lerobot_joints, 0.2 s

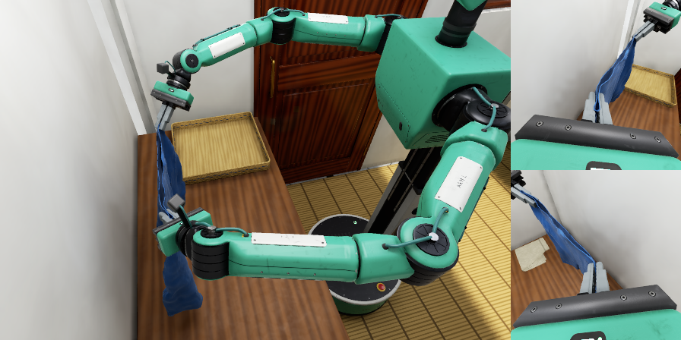R joints 94 13 -98 48 127 -39 132, 883 14 1358, 45 68 -58, 88 -45 16, 3. L joints 86 46 -85 56 -38 50 -77, 846 334 1350, 53 -73 -43, -84 -51 -16, 4. Torso joints 907. Base. Camera 693 741 1944, -9 -66 -75, -99 12 1
{"right_j1.pos": 94.4, "right_j2.pos": 12.9, "right_j3.pos": -97.9, "right_j4.pos": 47.5, "right_j5.pos": 127.1, "right_j6.pos": -38.8, "right_j7.pos": 131.9, "right_grip.pos": 3, "left_j1.pos": 85.5, "left_j2.pos": 46.5, "left_j3.pos": -84.5, "left_j4.pos": 56.3, "left_j5.pos": -38.3, "left_j6.pos": 50.0, "left_j7.pos": -76.6, "left_grip.pos": 4, "t1.pos": 907.3, "forward.pos": 0.0, "left.pos": 0.0, "turn_left.pos": 0.0}

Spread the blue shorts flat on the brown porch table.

{"right_j1.pos": 90.2, "right_j2.pos": 14.5, "right_j3.pos": -99.3, "right_j4.pos": 51.3, "right_j5.pos": 125.0, "right_j6.pos": -31.5, "right_j7.pos": 128.1, "right_grip.pos": 3, "left_j1.pos": 80.1, "left_j2.pos": 47.2, "left_j3.pos": -83.6, "left_j4.pos": 57.8, "left_j5.pos": -38.8, "left_j6.pos": 46.0, "left_j7.pos": -84.3, "left_grip.pos": 0, "t1.pos": 906.3, "forward.pos": 0.1, "left.pos": 0.0, "turn_left.pos": 0.0}
